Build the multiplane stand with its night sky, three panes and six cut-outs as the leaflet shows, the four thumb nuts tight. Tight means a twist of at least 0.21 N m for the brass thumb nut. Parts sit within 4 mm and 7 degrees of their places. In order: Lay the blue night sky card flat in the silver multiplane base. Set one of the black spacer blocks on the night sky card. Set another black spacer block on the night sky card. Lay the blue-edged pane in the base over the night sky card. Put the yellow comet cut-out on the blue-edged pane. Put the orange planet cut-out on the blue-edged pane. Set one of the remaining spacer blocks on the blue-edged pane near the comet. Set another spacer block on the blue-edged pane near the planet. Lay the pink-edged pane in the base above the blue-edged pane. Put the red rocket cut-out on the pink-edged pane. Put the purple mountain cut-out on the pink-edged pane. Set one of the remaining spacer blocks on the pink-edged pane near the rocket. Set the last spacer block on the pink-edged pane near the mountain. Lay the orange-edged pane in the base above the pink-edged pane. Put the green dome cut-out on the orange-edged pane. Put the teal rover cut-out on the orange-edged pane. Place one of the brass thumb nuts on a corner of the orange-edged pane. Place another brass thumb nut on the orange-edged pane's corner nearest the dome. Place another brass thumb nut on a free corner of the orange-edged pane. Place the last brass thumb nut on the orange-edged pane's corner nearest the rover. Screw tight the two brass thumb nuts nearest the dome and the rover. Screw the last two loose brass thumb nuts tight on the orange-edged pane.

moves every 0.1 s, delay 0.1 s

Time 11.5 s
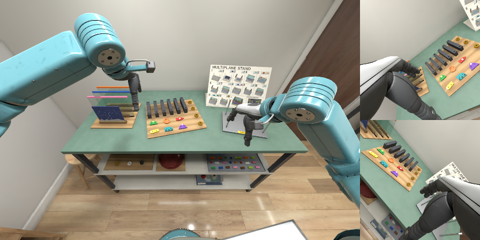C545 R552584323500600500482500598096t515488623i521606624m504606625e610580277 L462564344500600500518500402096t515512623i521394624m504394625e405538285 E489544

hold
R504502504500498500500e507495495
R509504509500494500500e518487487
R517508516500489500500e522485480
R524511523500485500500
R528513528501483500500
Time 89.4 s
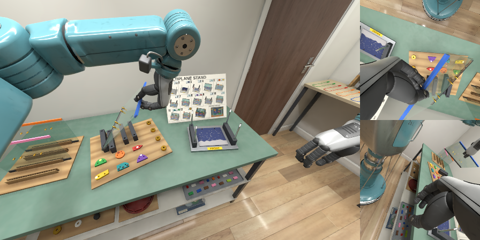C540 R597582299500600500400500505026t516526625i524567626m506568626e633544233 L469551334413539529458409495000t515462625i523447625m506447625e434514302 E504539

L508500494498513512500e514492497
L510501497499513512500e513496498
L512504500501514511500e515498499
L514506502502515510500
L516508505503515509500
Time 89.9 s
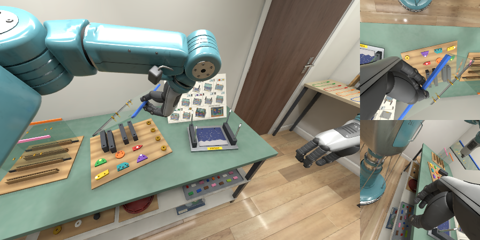C540 R597582299500600500400500505026t516526625i524567626m506568626e633544233 L474552333417521551478402505000t515463625i524447625m506447625e441511301 E504539

L518511507504515508500
L520513510505516506500
L522515512505517505500
L525517513506517505500
L527518514507517504500
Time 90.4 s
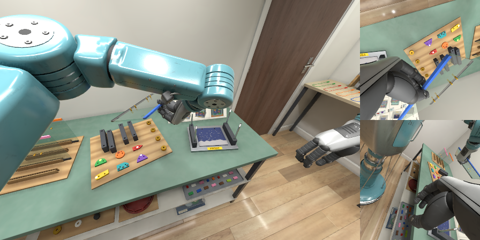C540 R597582299500600500400500505026t516526625i524567626m506568626e633544233 L485558339434506575491400501000t515463625i524447625m506447625e449514301 E504539

L529518515507518503500e512517504
L529519515507518503500e509525507
L530519514507518503500e509528506
L530518513508518503500e507531506
L531518511508518503500e505532505
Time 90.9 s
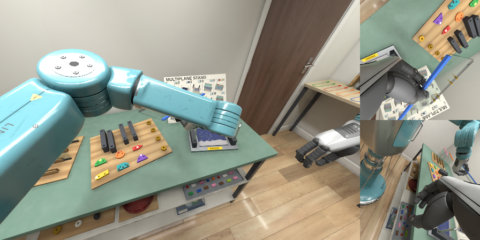C540 R597582299500600500400500505026t516526625i524567626m506568626e633543233 L502568348462492592496401490000t515463625i524447625m506447625e456524303 E504539

L531518511507517503500e506531503
L531518510507517503500e505532502
L532518509508518503500e503532501
L532519509508518503500e504531499
L532518508508518503500e503531498
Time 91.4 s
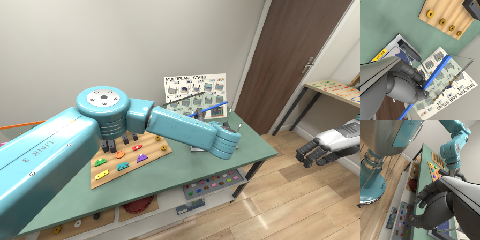C540 R597582299500600500400500505026t516526625i524567626m506568626e633544232 L521577353494479598496402478000t515463625i524447625m506447625e459541305 E504539

L532519506507518503500e502531497
L532519505507517503500e502530495
L527515504507515503500e502526495
L520512503505512502500e500522495
L511507502503507501500
